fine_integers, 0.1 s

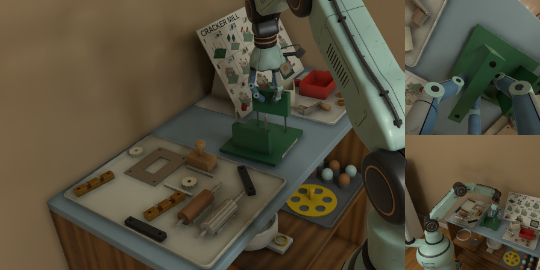R 263 -538 126, -6 -1 -100, 33 94 -3, 24, tips 0 -15 150, 18 14 148, -17 14 148. Base. Camera 113 622 713, 25 -82 -52, -97 -24 -9
26304,-53752,12552,-5174,-30371,248,2433,0,-1505,15034,1826,1398,14792,-1727,1434,14780,0,0,0

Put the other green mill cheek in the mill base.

26262,-53659,10552,-5168,-30350,248,971,0,1926,12880,616,-1006,13720,-520,-1006,13729,-25,-9,0
